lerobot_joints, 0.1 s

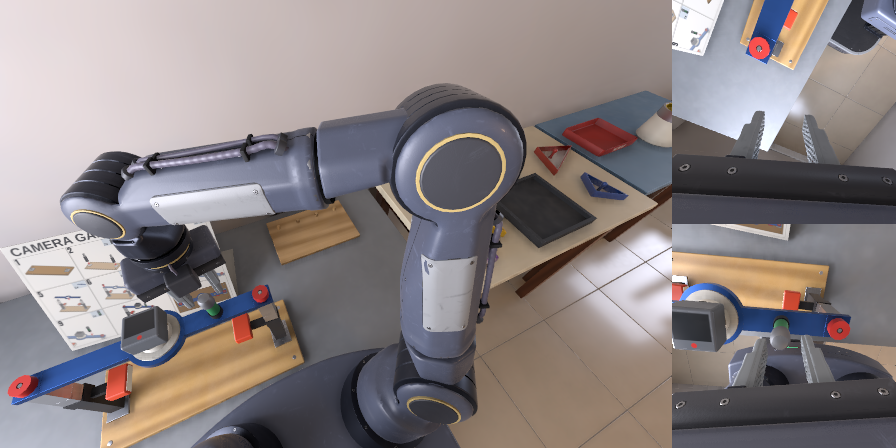R joints -47 30 13 90 -17 79 55, 306 93 338, 0 1 -100, 17 -98 -1, 36. L joints -2 -19 -25 100 -26 89 -92, 241 439 372, 0 0 -100, -93 -36 0, 41. Torso joints 501. Base. Camera 41 -29 759, 57 -25 -78, -41 -91 0
{"right_j1.pos": -46.6, "right_j2.pos": 29.7, "right_j3.pos": 13.1, "right_j4.pos": 89.8, "right_j5.pos": -16.7, "right_j6.pos": 78.8, "right_j7.pos": 54.8, "right_grip.pos": 33, "left_j1.pos": -2.3, "left_j2.pos": -18.5, "left_j3.pos": -24.9, "left_j4.pos": 100.2, "left_j5.pos": -26.0, "left_j6.pos": 88.7, "left_j7.pos": -91.9, "left_grip.pos": 37, "t1.pos": 501.2, "forward.pos": 0.0, "left.pos": 0.0, "turn_left.pos": 0.0}

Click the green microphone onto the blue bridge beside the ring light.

{"right_j1.pos": -44.8, "right_j2.pos": 23.0, "right_j3.pos": 13.3, "right_j4.pos": 92.3, "right_j5.pos": -15.6, "right_j6.pos": 82.5, "right_j7.pos": 52.2, "right_grip.pos": 64, "left_j1.pos": -2.3, "left_j2.pos": -18.6, "left_j3.pos": -24.8, "left_j4.pos": 100.2, "left_j5.pos": -26.0, "left_j6.pos": 88.8, "left_j7.pos": -91.8, "left_grip.pos": 37, "t1.pos": 501.2, "forward.pos": 0.0, "left.pos": 0.0, "turn_left.pos": 0.0}
